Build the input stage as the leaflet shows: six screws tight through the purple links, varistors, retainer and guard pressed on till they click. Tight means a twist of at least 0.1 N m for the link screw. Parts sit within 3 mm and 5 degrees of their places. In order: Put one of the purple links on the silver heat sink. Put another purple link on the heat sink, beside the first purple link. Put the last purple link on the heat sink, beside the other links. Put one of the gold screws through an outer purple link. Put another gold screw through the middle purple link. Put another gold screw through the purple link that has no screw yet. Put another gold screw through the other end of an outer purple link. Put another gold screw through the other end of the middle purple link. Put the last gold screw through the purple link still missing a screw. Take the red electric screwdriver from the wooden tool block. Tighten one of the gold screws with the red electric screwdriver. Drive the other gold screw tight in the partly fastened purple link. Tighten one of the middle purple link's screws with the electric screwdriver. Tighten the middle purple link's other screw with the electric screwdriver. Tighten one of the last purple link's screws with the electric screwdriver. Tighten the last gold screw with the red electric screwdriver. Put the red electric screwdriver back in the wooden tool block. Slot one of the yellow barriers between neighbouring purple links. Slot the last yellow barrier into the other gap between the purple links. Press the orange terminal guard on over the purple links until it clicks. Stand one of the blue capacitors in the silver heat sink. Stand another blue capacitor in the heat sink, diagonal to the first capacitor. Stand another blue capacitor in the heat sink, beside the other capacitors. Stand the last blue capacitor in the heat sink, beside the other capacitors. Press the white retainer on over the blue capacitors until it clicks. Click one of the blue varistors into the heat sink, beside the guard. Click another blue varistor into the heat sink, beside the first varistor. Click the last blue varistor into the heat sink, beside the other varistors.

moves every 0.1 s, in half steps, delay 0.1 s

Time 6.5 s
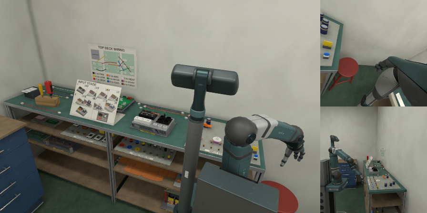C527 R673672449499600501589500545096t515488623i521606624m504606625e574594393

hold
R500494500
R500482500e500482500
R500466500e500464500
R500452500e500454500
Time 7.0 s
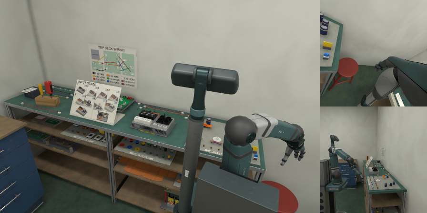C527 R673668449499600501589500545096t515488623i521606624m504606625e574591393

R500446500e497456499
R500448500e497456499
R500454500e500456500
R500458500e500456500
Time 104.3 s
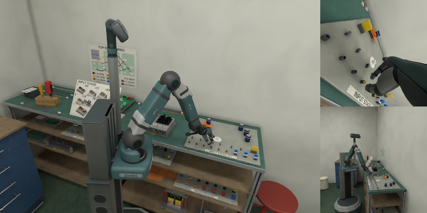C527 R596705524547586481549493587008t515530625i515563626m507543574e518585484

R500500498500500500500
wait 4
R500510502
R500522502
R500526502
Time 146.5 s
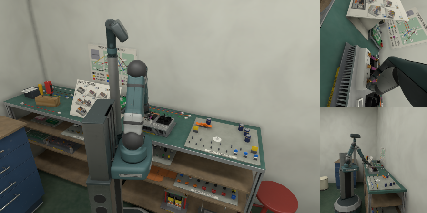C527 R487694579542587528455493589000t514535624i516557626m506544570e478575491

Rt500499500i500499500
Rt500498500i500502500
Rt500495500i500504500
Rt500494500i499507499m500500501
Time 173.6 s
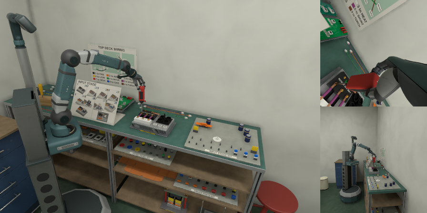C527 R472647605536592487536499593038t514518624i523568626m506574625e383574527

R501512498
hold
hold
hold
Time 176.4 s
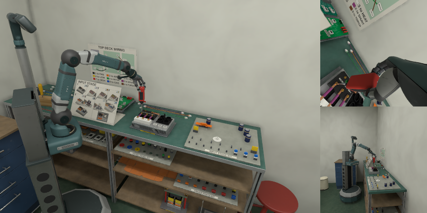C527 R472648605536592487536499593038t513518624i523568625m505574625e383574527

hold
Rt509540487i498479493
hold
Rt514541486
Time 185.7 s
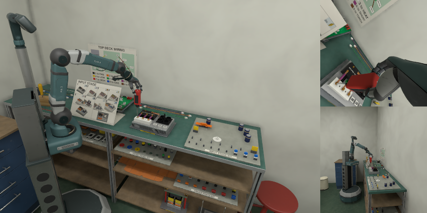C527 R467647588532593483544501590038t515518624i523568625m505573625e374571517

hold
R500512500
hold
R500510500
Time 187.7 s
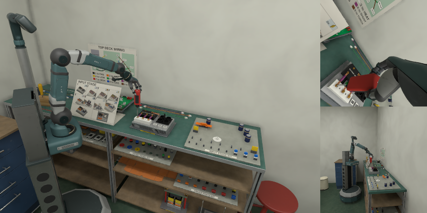C527 R465648590533593484541501591038t510517624i524567625m507574625e374571517

R496496499493490496500t514542485
R496494499493490496500
R496490502493490496500
R494488500494490495500
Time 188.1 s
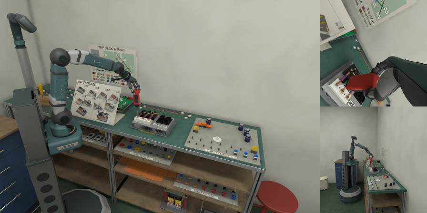C527 R464648591538591482532505594038t515517624i523568625m506573625e373571517

R493486502495490496500
R493486502495490496500i498479493
R492484503497490495500
R492484503497490495500
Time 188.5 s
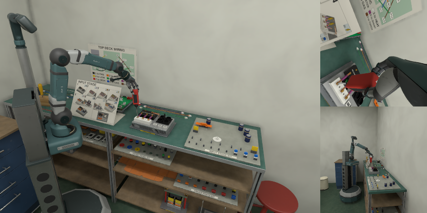C527 R462648592542589481524509597038t519517624i524568626m506573625e373571517

R492482503497492495500
Rt499541486
R499482502
R500482500501500498500
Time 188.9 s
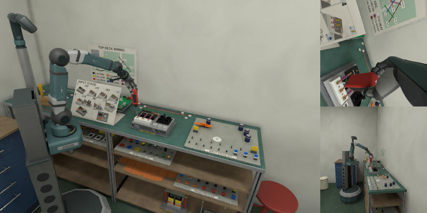C527 R460648593545587481519511597038t520517625i525568626m506572625e372570517

hold
hold
hold
hold
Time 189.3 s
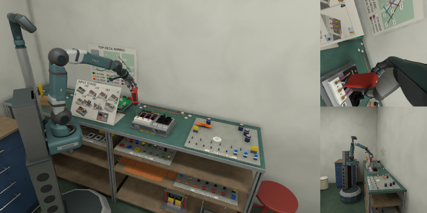C527 R460646593545587482519510598038t519518625i524568626m506572625e372570517

hold
R500498497
hold
hold
hold
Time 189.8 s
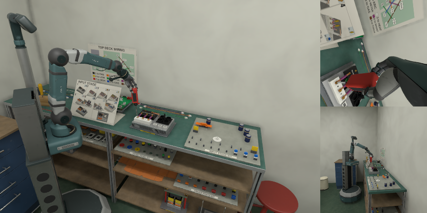C527 R460646593545587482519510598038t519518625i524568626m506572625e372570516

R515482495503508503500
R532468488506516505500t502540486
R551470478509526508500
R560482471511532509500
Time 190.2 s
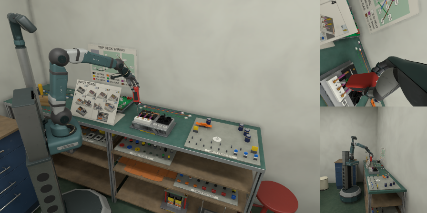C527 R466642591540589481529508595038t519518624i524568626m506572625e374571517

R566490465512536511500
R561494463511534509500
R544508472508524507500
R523522483503512503500
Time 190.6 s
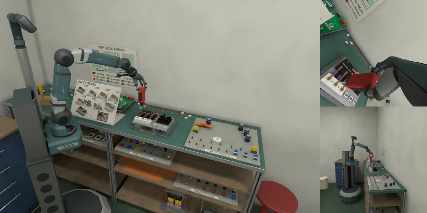C527 R477641585529594480549503587038t519518624i524568626m506572625e379572520

R508518491503504500500
R503506497501502498500
R500498497
hold
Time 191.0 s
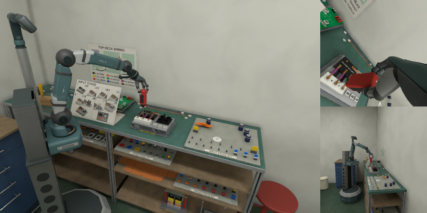C527 R478644584529594480551503586038t519518624i524568626m506572625e380572520

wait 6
R499498502
hold
hold
hold
R497498497
R495500496
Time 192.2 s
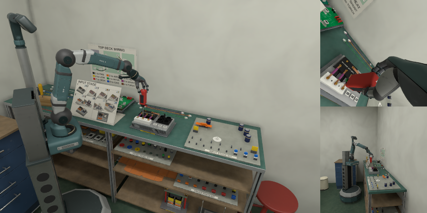C527 R478644584529594480551503586038t519518624i524568626m506572625e380572520

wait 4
R498498499
hold
hold
hold
R501498498
hold
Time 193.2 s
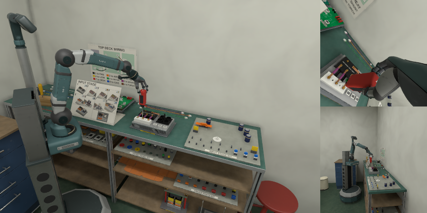C527 R477644584529594480551503586038t519518624i524568626m506572625e379572519

R500498497
hold
hold
Rt503541486
hold
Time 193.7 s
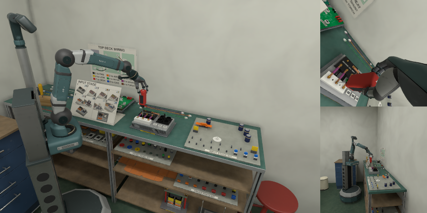C527 R477644583529594480551503586038t519518624i524568626m506572625e379572519

hold
hold
hold
R500502500
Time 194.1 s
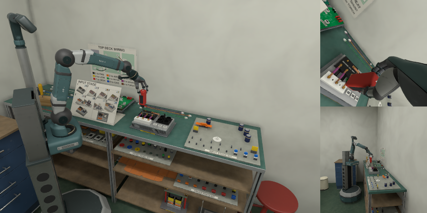C527 R477644583529594480551503586037t520518625i524569626m506572625e379572519

R500504500
R500508500
R500510500
R498512499
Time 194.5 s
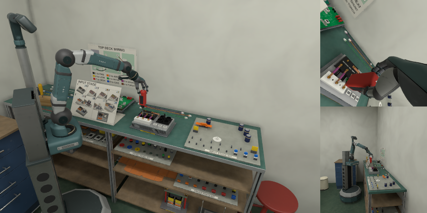C527 R477645583529594480551502586037t520518625i524568626m506572625e379572520

R498516499
R500516500
R500516500
Rt501540485
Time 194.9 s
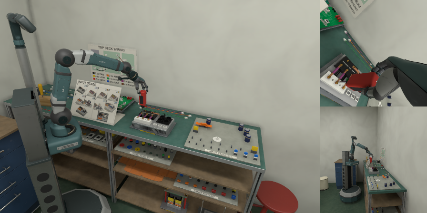C527 R477646583530594481551502586037t520518625i524568626m506572625e379572520

hold
hold
hold
hold
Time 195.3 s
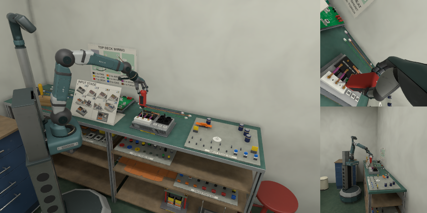C527 R477646583529594480551502586037t518517624i524568626m506572625e380572520

hold
hold
hold
hold
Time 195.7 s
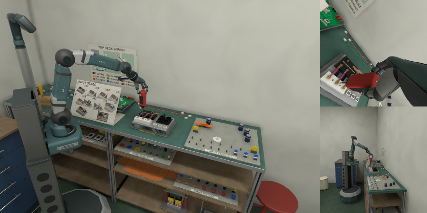C527 R477646583529594480551502586037t518517624i524568626m506572625e380572520

hold
hold
hold
R501512498
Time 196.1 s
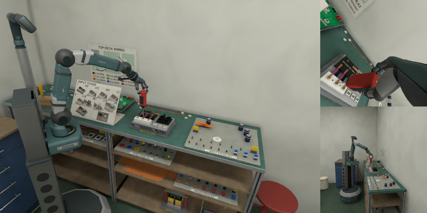C527 R477646583530594481551502586037t519517624i524568626m506572625e380572520

hold
hold
hold
R498512499
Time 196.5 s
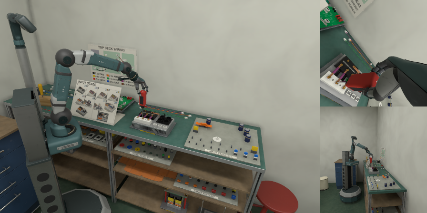C527 R477646583529594480551502586037t519517624i524568626m506572625e380572520

hold
hold
R501512498
Rt503541486
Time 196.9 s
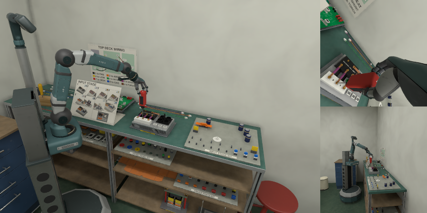C527 R477647583529594480551502586037t519517624i524568626m506572625e380572520

hold
hold
hold
R501512498
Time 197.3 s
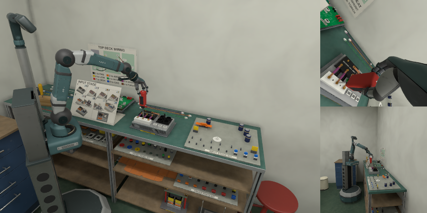C527 R477647583530594481551502586037t519517624i524568626m506572625e380572520

hold
R500512500
hold
hold
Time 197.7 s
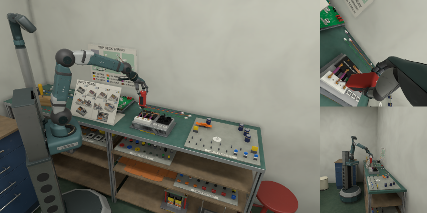C527 R477647583529594480551502586037t519517624i524568626m506572625e380572520

hold
R501512498
hold
hold
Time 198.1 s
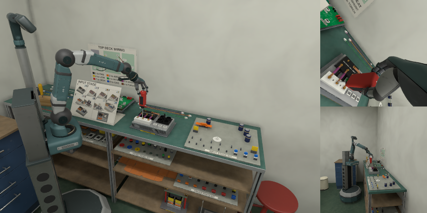C527 R477647583530594481551502586037t519517624i524568626m506572625e380572520

hold
hold
hold
hold
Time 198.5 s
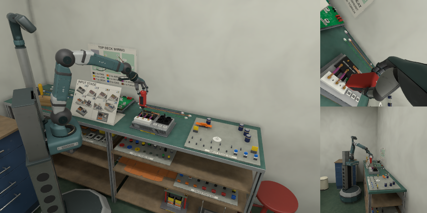C527 R477647583530594481551502586037t519517624i524568626m505572625e380572520

hold
hold
hold
hold
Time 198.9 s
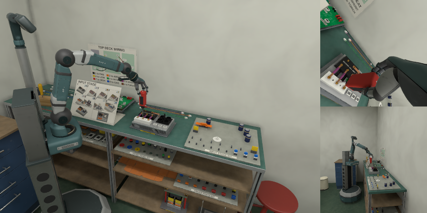C527 R477647583530594481551502586037t519517624i524568626m505572625e380572520

hold
R500506500
R500498500
R501488498
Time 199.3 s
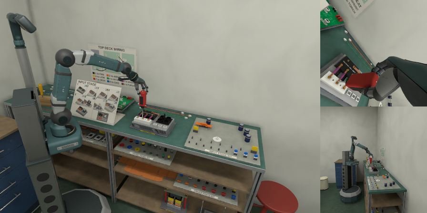C527 R477647583529594480551502586037t520517624i524568626m506572625e380572520

R501482498
R500482497
R498492499
hold
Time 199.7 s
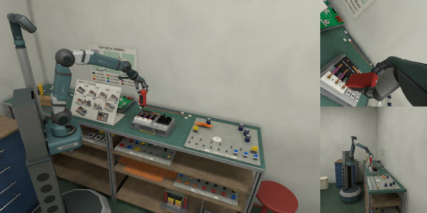C527 R477644583529594480551503586037t520517624i524568626m506572625e379572519

hold
R503502503499500502500
R503504505499498502500
R503504505497498500500
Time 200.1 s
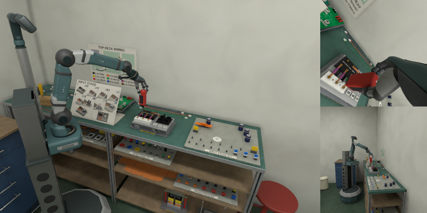C527 R478645584528594479550504586037t520517624i524568626m506572625e380572520

hold
hold
R498498499500500500500
hold
hold
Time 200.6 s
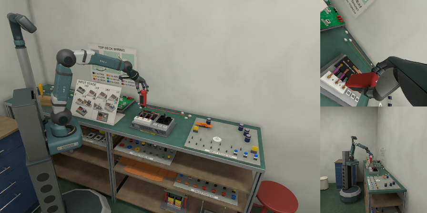C527 R478645584529594479550504587037t520517624i524568626m506572625e380572520

hold
R498498499
R497498497t500540486m500483493
hold
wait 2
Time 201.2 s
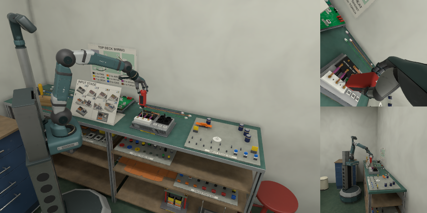C527 R477645584529594479550504587037t520517624i524568626m506572625e380572520

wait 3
R502500501
R502504501
R502508501
R500510500
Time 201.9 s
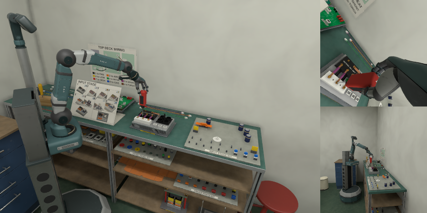C527 R478646584528594479550504587037t520517624i524568626m506572625e381572520

R500510500
R500510500
R498508499
hold
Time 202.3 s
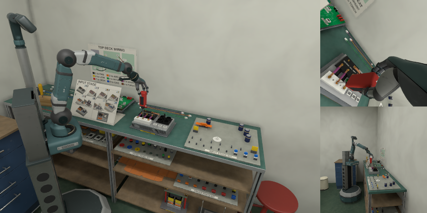C527 R478647584529594479550504587037t519517624i524568626m506572625e381572521

hold
hold
R501510498
R501512498
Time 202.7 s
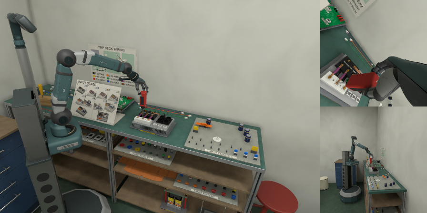C527 R478648584529593480550503587038t517518624i524568626m506573625e381572521

hold
hold
Rt507540486m499481493
hold
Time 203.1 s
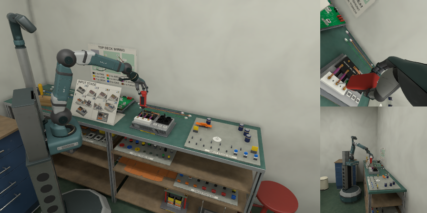C527 R477648585530593480549503587038t512517624i525567625m507574625e381572521

Rt512541486
hold
R506510484t515541486m498479493
R507512483
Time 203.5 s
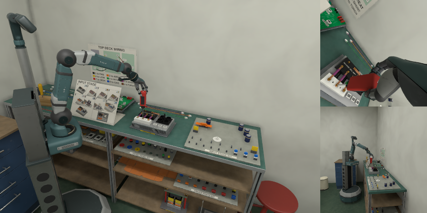C527 R477648586530593481548503587038t511517624i525567625m507574625e381572521

Rt516541485
hold
R509512484t517542485
hold
R508510485497502503500t518542485i496480493
R504506490494498500500
R501502493493492499500t519542484
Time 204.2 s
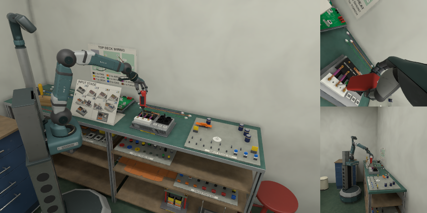C527 R476648586530593480547504588038t512517624i524567625m507574624e381572521

R498498496493492496500
R498494496493492496500
R497492497494492498500
R496488499494492498500
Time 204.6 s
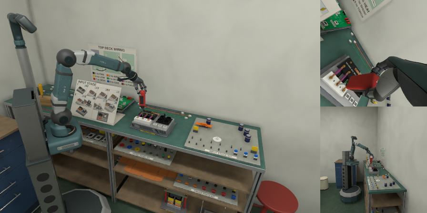C527 R475648588534591478539507592038t517516624i524567625m507573625e380572521

R496486499495492496500
R496484499497492495500
R494484500497492495500i497479493m498482494
R493482502497492495500
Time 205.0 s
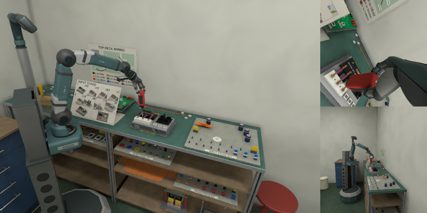C527 R473648589539589477532510594038t521516624i524568625m506572625e379572521

R492482503497492495500
R493480502498494496500t498542486m500483493
R497480500500498497500
hold
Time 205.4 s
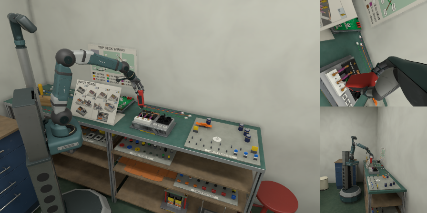C527 R472648590542588477525513596037t521517624i523568626m505571625e379572521

hold
hold
hold
R504500498
